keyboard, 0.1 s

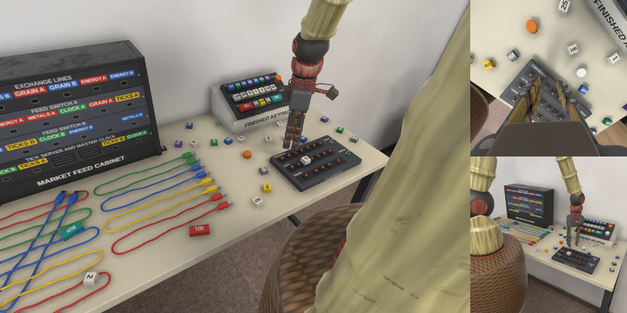R 189 496 671, 0 100 -1, 24 1 97, 36. Base. Camera 570, 2 65 76, 100 -3 0

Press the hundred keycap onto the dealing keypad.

> a6 f1 w9 e7
